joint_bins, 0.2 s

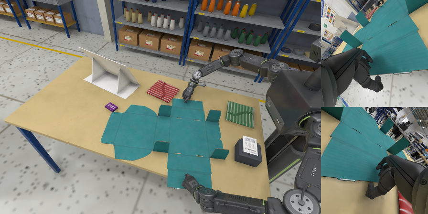R joints 62 66 -91 81 129 -38 -74, 507 -325 2, 4 8 -100, 51 86 9, 28, tips 13 11 91, 13 67 91, 5 36 62, -8 34 55, -18 33 50. L joints 66 58 -94 73 132 -43 -78, 538 301 3, 4 -8 -100, -42 90 -9, 28, tips 13 -11 90, 13 -68 92, 5 -36 62, -8 -34 55, -17 -33 50. Torso joints 721. Base. Camera 732 633 906, -2 -70 -72, -100 -4 7

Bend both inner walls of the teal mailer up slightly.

129 127 127 131 125 131 133 89 128 128 128 128 128 128 128 128 128 128 128 128 128 128 128 129 127 127 131 125 131 132 90 128 128 128 128 128 128 128 128 128 128 128 128 128 128 128 128 128 128 128
